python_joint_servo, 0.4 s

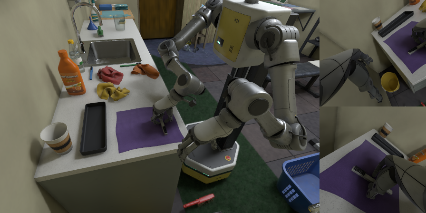R joints 66 -4 -80 83 26 -95 101, 549 241 922, 0 0 -100, 100 -5 0, 12, tips 16 31 122, 18 71 124, 7 47 79, -11 44 71. L joints 4 44 18 130 46 -97 16, 499 480 1032, 0 0 -100, -100 2 0, 104, tips 9 10 133, 25 -112 135, 6 -113 135, -11 -113 131. Torso joints 791. Base. Camera 727 755 1505, -23 -72 -66, -96 28 3
right.servo_j([1.158, -0.074, -1.401, 1.447, 0.454, -1.651, 1.761])
right.gripper.move(0.012)
right.move_thumb(0.016, 0.031, 0.122)
right.move_index(0.018, 0.071, 0.124)
right.move_middle(0.007, 0.047, 0.079)
right.move_ring(-0.011, 0.044, 0.071)
left.servo_j([0.074, 0.763, 0.307, 2.269, 0.806, -1.694, 0.285])
left.gripper.move(0.104)
left.move_thumb(0.009, 0.010, 0.133)
left.move_index(0.025, -0.112, 0.135)
left.move_middle(0.006, -0.113, 0.135)
left.move_ring(-0.011, -0.113, 0.131)
torso.move(0.791)
base.move(0.000, 0.000, 0.000)

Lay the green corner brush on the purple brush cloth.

right.servo_j([1.259, -0.009, -1.416, 1.552, 0.566, -1.675, 1.818])
right.move_index(0.018, 0.070, 0.124)
left.servo_j([0.075, 0.763, 0.306, 2.271, 0.806, -1.696, 0.287])
